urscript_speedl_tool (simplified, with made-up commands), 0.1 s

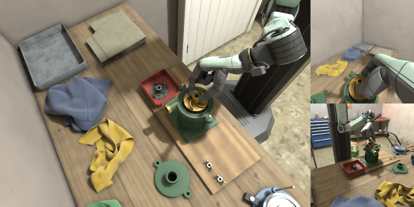R 91 555 328, -40 83 -39, -73 -3 68, 7, tips 22 37 148, 24 73 150, 8 54 76, -14 52 68. Camera 756, -7 88 47, 100 8 0

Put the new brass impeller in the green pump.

speedl(in_tool([-0.009, -0.008, -0.006, -0.15, -0.11, 0.10]), a=5)
rq_move(255)
set_thumb([0.000, 0.000, 0.000])
set_index([0.000, 0.000, 0.000])
set_middle([0.000, 0.000, 0.000])
set_ring([0.000, 0.000, 0.000])
